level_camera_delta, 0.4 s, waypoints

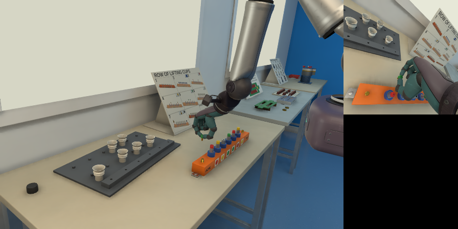R 131 336 824, 0 100 0, -59 0 81, 2, tips 18 34 106, 19 57 108, 7 45 64, -10 42 58, -21 41 53. Base. Camera 418, 2 29 96, 100 -6 0

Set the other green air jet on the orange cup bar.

R584497546500500500498t501502498i501496498m500500500r500500500l501499501
